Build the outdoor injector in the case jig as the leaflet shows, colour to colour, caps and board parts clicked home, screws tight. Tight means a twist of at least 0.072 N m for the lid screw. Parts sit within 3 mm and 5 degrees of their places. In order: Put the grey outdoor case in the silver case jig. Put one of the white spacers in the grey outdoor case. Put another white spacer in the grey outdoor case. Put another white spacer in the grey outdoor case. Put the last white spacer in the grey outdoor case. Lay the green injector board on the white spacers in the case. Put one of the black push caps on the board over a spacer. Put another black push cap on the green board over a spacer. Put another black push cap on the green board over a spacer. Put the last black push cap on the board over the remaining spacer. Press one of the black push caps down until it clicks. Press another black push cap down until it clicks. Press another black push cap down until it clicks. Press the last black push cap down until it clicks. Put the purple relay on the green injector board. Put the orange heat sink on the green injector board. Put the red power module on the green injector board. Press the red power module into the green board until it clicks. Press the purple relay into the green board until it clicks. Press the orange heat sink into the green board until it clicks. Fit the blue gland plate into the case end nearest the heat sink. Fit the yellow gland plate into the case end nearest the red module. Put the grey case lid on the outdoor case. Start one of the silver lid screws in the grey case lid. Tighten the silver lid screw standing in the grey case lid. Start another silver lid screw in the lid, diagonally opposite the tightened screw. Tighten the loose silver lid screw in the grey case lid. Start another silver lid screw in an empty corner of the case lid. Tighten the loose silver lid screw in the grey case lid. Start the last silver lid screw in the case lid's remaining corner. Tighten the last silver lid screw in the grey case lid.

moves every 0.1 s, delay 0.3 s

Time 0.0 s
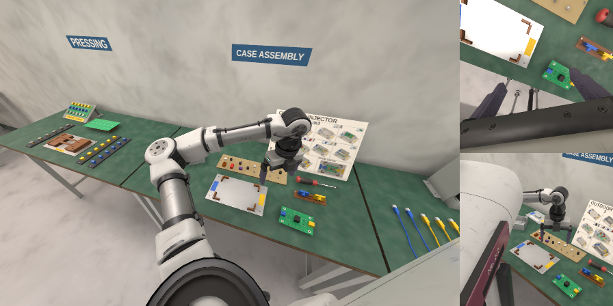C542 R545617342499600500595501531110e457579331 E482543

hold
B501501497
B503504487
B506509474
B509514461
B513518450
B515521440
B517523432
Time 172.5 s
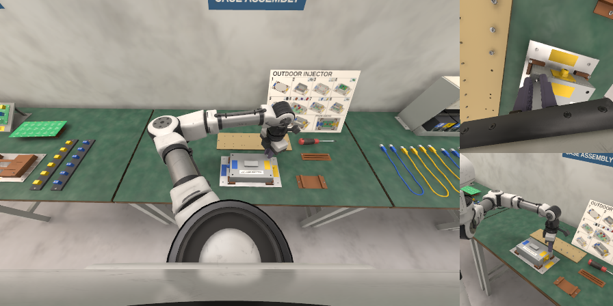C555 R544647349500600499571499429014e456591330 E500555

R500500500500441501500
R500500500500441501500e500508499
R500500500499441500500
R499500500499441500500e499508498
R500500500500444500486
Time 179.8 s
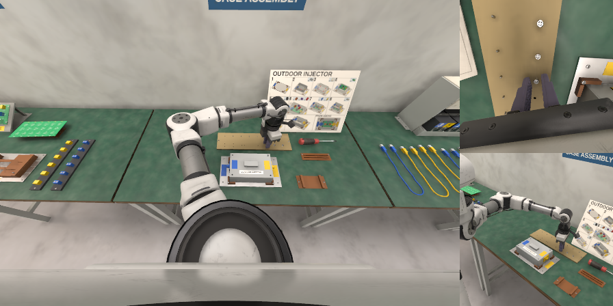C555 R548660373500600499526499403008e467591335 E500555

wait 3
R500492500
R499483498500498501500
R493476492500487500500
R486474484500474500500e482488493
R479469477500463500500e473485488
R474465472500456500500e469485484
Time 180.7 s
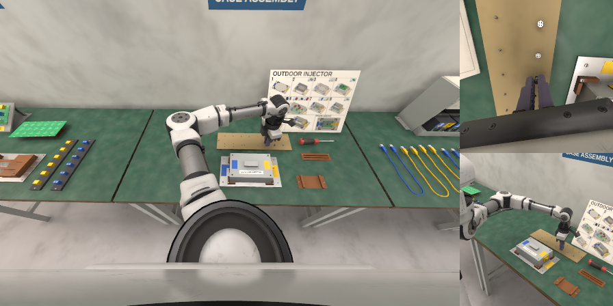C555 R547654371500600499533500405008e465589335 E500555

R470471468500452500500e466489480
R467481464499451500500e463491476
R464491461499450500500
R462497459499450500500
R462499458499451500500
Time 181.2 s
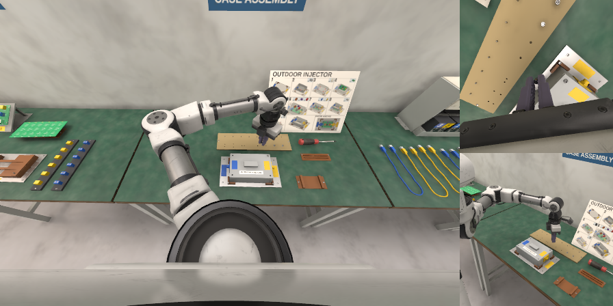C555 R534640357500600500589500455008e448582326 E500555

R462501458499451500500e462501459
R462501458499451500500e465500456
R463503459499453500500e467500453
R469509466499462500500e473506457
R477512476499474500500
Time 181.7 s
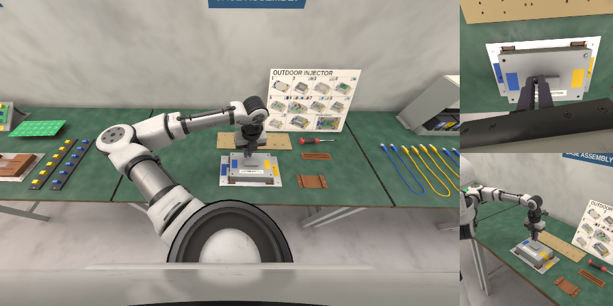C555 R516639338500600500595500531008e429583306 E500555

R489509487499487500500
R496504495
hold
hold
R500504500
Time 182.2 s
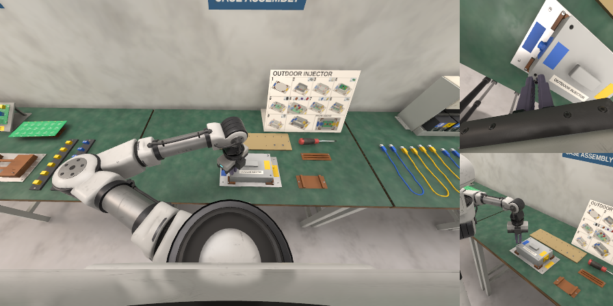C555 R504642325500600499569500573008e420585292 E500555

R500507500500500501500
R500509501
R500509500
R500506500
hold
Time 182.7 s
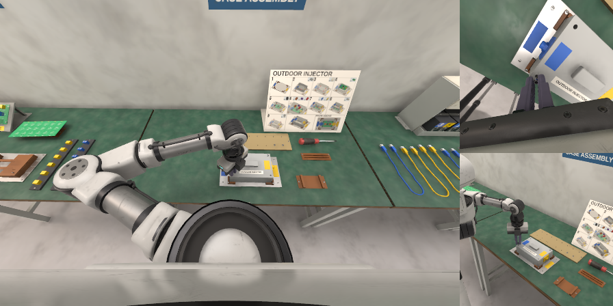C555 R504645325499600499569501573008e420586293 E500555

hold
R500502500499506500500
R500503500499514500500
R500503500500525500504
R500501500500534500500
